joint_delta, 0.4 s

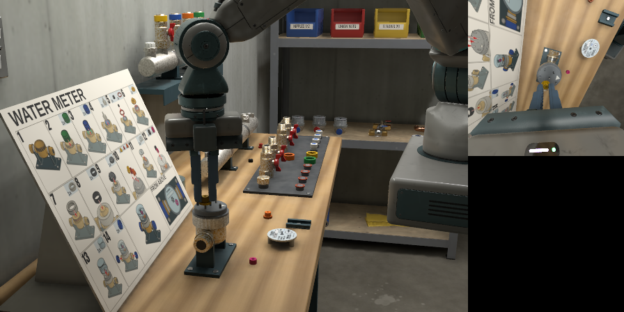R joints -72 45 -30 84 24 58 97, 410 470 116, 0 0 -100, -87 -49 1, 11. Torso joints 508. Camera 54 1193 401, 38 -89 -27, -92 -39 -1

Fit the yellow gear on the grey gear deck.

R502507503503503490498499
